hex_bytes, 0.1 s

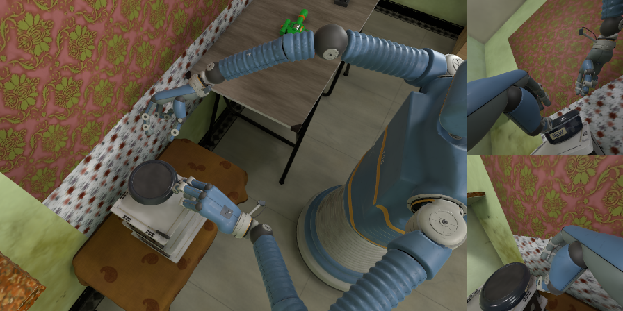R -276 1112 719, -29 70 -65, -95 -14 27, 56, tips 27 34 198, 42 116 200, 11 116 199, -18 65 107. L -168 1137 481, -83 40 39, 37 92 -15, 34, tips 26 -45 198, 42 -105 200, 12 -105 200, -18 -64 106. Camera 1587, 1 87 49, 100 -1 0

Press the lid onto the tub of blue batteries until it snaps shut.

8577F1853800800800A30800800800800800800800800800800800800800800800800800800C68800800800800800800800800800800800800
